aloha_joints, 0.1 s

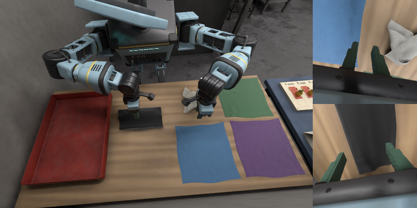R joints 144 22 -101 98 -71 85 -16, 494 -66 939, 0 0 -100, 100 -1 0, 80. L joints 139 40 -94 89 -78 97 -46, 564 230 969, 1 0 -100, -100 9 -1, 27. Torso joints 325. Base. Camera 862 28 1597, -51 1 -86, 8 100 -4
[2.425, 0.695, -1.636, 1.551, -1.359, 1.685, -0.798, 0.25, 2.508, 0.386, -1.769, 1.709, -1.237, 1.479, -0.285, 0.73, 0.325, 0.000, 0.000, 0.000]

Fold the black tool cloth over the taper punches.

[2.425, 0.693, -1.637, 1.549, -1.359, 1.686, -0.797, 0.25, 2.500, 0.382, -1.772, 1.717, -1.244, 1.470, -0.276, 0.73, 0.325, 0.000, 0.000, 0.000]
